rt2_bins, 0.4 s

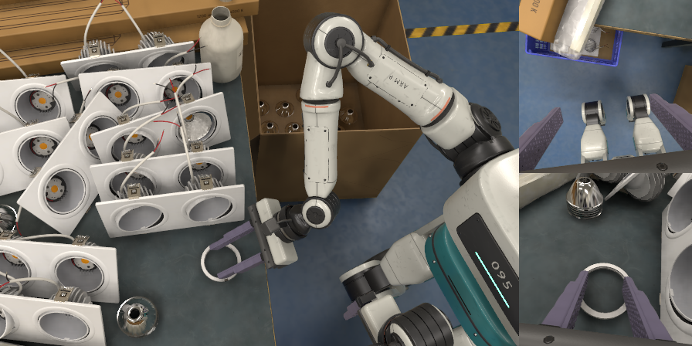R 528 -260 23, 73 -9 -68, -11 -99 1, 51. L 369 22 177, 0 0 -100, 0 -100 0, 128. Camera 624 0 1117, -21 -34 -92, -91 40 6

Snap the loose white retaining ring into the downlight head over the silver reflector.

0 119 115 180 100 135 142 149 128 128 128 128 128 128 0
